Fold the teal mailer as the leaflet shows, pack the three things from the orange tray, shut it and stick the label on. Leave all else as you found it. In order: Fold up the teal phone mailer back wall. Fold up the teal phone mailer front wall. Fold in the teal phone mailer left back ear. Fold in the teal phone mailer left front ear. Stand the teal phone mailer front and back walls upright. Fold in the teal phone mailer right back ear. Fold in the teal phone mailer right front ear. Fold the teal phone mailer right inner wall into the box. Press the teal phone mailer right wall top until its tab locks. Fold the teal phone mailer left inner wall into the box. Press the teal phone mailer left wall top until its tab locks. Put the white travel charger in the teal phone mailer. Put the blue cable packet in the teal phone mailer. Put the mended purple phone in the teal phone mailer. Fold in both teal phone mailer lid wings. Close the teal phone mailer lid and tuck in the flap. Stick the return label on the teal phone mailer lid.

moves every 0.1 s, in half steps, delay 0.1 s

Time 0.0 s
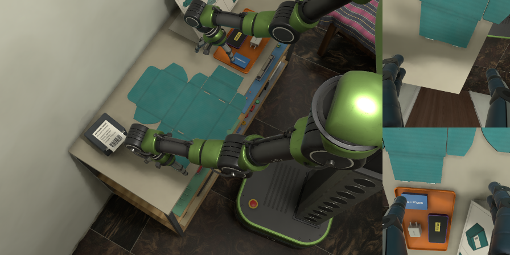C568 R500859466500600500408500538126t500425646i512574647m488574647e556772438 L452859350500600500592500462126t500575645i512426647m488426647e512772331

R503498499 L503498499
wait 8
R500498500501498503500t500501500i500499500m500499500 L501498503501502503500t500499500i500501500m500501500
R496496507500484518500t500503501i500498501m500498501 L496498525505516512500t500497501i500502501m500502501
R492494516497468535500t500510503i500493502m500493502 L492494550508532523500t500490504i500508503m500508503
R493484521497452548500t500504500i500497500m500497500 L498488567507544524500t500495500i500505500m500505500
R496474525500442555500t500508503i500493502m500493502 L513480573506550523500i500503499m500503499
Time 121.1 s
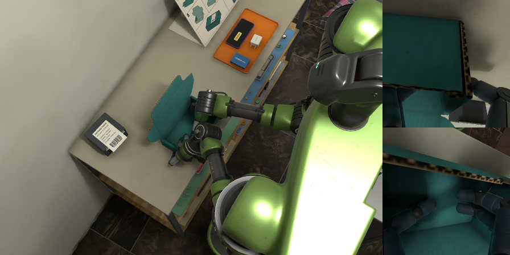C568 R480881394476592468485464408027t500478629i512521630m488521631e571806371 L460881372463588530443504418020t500516628i512477630m488481630e508805289

Rt500486507 L497500496501500498500
L499498497504502497500i500514494m500514494
L500496500506504497500t500486492i500510496m500512495
L503492504509506496500t500488494i500506500m500510498
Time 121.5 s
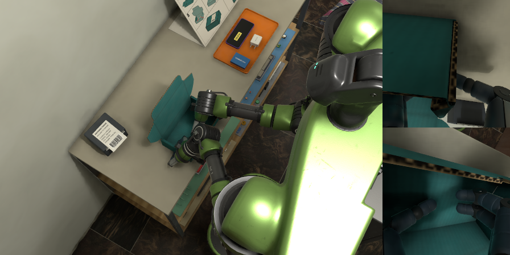C568 R480881394476592469485465408027t500478629i512521630m488521631e571806371 L459882371464588531443506418004t500510625i512489626m488489627e508805288

L502492501510506494500m500510497
L500490500513508493500t500487492i500507498m500511495
L500492500511508492500t500485491i500508497m500512494
L500492500510506494500i500509496m500513493
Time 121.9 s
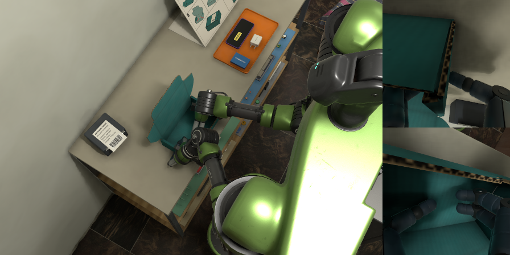C568 R480881394476592469485464408027t500478629i512521630m488521631e571806371 L459881371469587537440512421003t500510627i512489629m488489629e509806284

L500492500
L500496500500498500500t500485490i500510495m500514492
L500500500493494505500
L500506500486492509500
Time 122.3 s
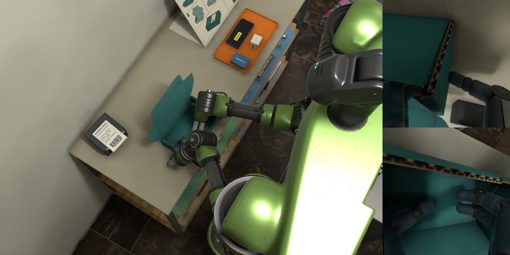C568 R480881394476592469485464408027t500478630i512521630m488521631e571806371 L459881370469587538440514421003t500509627i512489629m488489630e509806284

L500510500485490510500i500511494m500515491
Rt500486506 L500516500485490510500
L500518500487492507500
Rt500486506 L500522500491494504500
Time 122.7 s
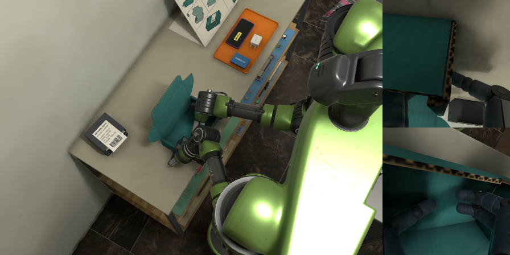C568 R480881393476592469485465408027t500477630i512521630m488521631e571806371 L459881370463588531443505418003t500509627i512489628m488489629e508805288

L498522499492496502500
Lt500484489i500511495m500514493
L499520497
hold
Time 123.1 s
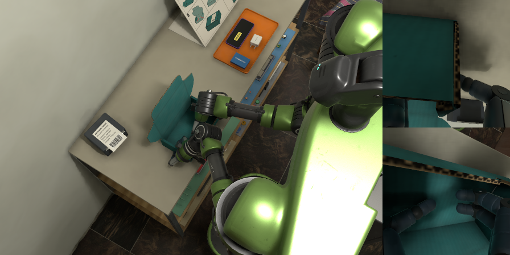C568 R480881393476592469485465408028t500477630i512521630m488521631e571806371 L459881371461588528444502417003t500510627i512489628m488489629e508805290

Rt500487506
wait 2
L501522498496498500500
L501526498492496502500
Rt500488506 L500528500489494503500
L500530500489494503500
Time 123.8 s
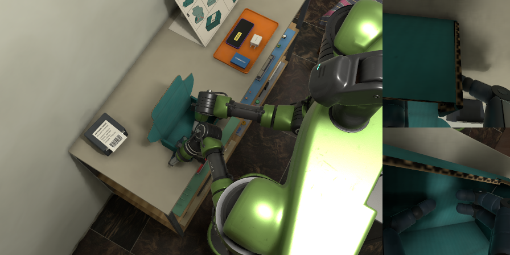C568 R480881393476592469485465408028t500477630i512521630m488521631e571806371 L459882370460588526445500416003t500510626i512489628m488489629e508805292

L500532500
Rt500488505 L500532500492496502500
L501532498
hold
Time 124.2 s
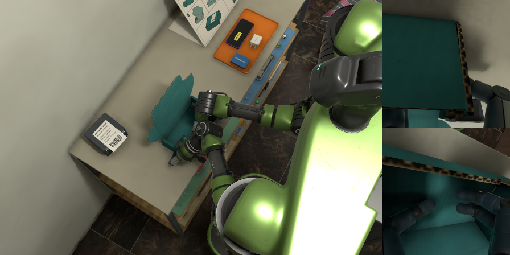C568 R480881393476592469485465408028t500476630i512521630m488521631e571806371 L459882371458588523447497415004t500510626i512489628m488489629e507804294

Rt500489505
hold
hold
R504492500t500490505 L501520498503504495500t500487493i500509496m500511495
R502466501493502501500t500498503i500498500m500498500 L501512498510508490500t500489495i500507497m500510496
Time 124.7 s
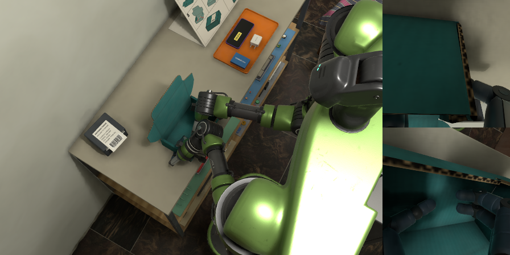C568 R480881393476592469485464408029t500476630i512521630m488521631e571806371 L459882371458588523447497415004t500510626i512489628m488489629e508804294

R489438499478510507500t500502499i500499500m500498499 L501504498516510486500t500490496i500505498m500508497
R470418493463518514500t500509495i500497499m500496498 L501500498516512486500t500492498i500505499m500507498
R456408488449526518500t500511494i500495499m500495498 L503496499514508491500t500493498i500504499
R448408484441530521500t500504500i500497501m500497501 L503496499510506494500t500494498m500507497
